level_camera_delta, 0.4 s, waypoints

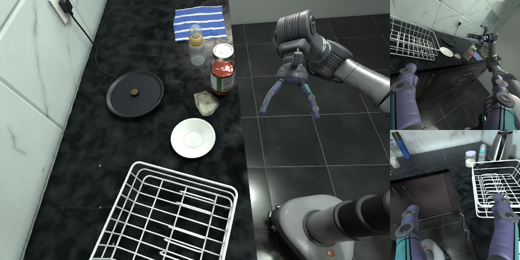R 151 380 241, -16 36 -92, -98 3 19, 83, tips 0 -50 96, 8 49 97, -8 49 97. L 381 342 -142, -68 19 71, 59 -42 69, 83, tips 0 50 96, 8 -49 97, -8 -49 97. Camera 673, -7 87 48, 100 8 0

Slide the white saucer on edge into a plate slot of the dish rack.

R484530510520506505478t500514500i500486500m500486500
